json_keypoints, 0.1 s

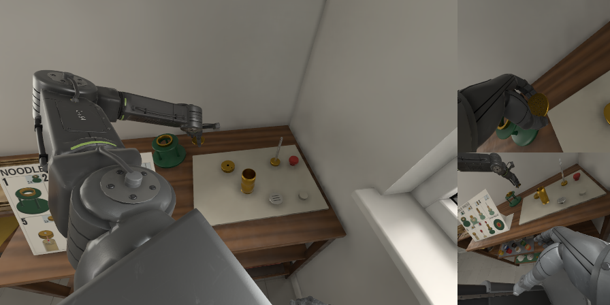R 204 -29 1015, -79 44 -42, 60 70 -38, 81, tips 13 -10 103, 18 89 104, 3 89 105, -11 90 102, -24 88 86. L 371 580 963, -1 0 -100, -46 -89 0, 46, tips 13 -11 105, 18 -69 105, 4 -69 105, -10 -63 102, -23 -64 92. Base. Head 50 47. Camera 102 62 1502, 43 52 -73, 77 -64 0
{"right": {"points": [298.6, -81.9, 1065.8, 173.7, -63.8, 1034.2, 234.3, 6.6, 995.5], "thumb": [12.6, -10.3, 103.3], "index": [17.7, 89.0, 104.3], "middle": [3.3, 89.5, 105.3], "ring": [-10.5, 89.9, 102.2], "little": [-23.6, 87.9, 85.8]}, "left": {"points": [371.7, 580.5, 1082.8, 356.0, 551.3, 962.9, 386.1, 609.6, 962.7], "thumb": [12.9, -10.6, 104.7], "index": [17.6, -68.8, 105.1], "middle": [4.4, -68.9, 105.2], "ring": [-10.4, -63.2, 101.9], "little": [-22.9, -64.4, 91.8]}, "base": [0.0, 0.0, 0.000], "head": [0.880, 0.823]}

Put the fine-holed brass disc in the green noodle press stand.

{"right": {"points": [299.1, -81.4, 1065.7, 174.2, -63.3, 1034.1, 234.8, 7.1, 995.4]}, "left": {"points": [369.8, 584.4, 1082.5, 357.4, 561.5, 962.7, 380.7, 606.8, 962.4], "thumb": [13.8, -24.7, 103.2], "index": [17.6, -60.5, 104.5], "middle": [4.8, -64.0, 104.2], "ring": [-10.5, -63.4, 101.8], "little": [-22.8, -64.2, 91.8]}, "head": [0.878, 0.823]}
